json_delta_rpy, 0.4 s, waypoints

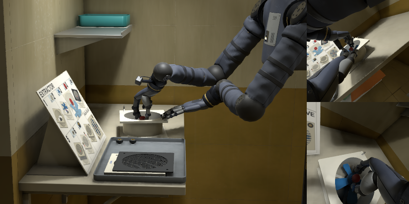R 565 -205 67, 0 0 -100, 56 -83 0, 38, tips 15 20 124, 24 73 126, 7 74 126, -10 40 65, -21 39 59. L 390 -156 39, 18 -17 -97, -93 30 -22, 29, tips 56 -104 74, 26 -143 97, 5 -152 103, -18 -144 98, -40 -123 85. Camera 710 1782 563, -9 -97 -21, -100 9 1

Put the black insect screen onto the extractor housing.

{"right": {"position": {"x": 0.9, "y": -0.9, "z": 57.1}, "rotation": {"roll": -0.1, "pitch": 0.1, "yaw": 22.3}, "thumb": {"thumb_x": -0.3, "thumb_y": 0.2, "thumb_z": 0.0}, "index": {"index_x": 0.1, "index_y": 0.7, "index_z": -0.1}, "middle": {"middle_x": 0.2, "middle_y": 0.3, "middle_z": 0.2}, "ring": {"ring_x": -0.7, "ring_y": 0.1, "ring_z": -0.1}, "little": {"little_x": 0.4, "little_y": 0.1, "little_z": -0.8}}, "left": {"position": {"x": -0.9, "y": 1.6, "z": 36.2}, "rotation": {"roll": 0.8, "pitch": 2.8, "yaw": 0.2}, "grip": 0.23, "index": {"index_x": 0.1, "index_y": 0.0, "index_z": 0.0}, "middle": {"middle_x": -2.2, "middle_y": 14.2, "middle_z": 13.0}, "ring": {"ring_x": 0.0, "ring_y": -0.9, "ring_z": 0.2}, "little": {"little_x": 0.1, "little_y": 0.0, "little_z": 0.0}}}
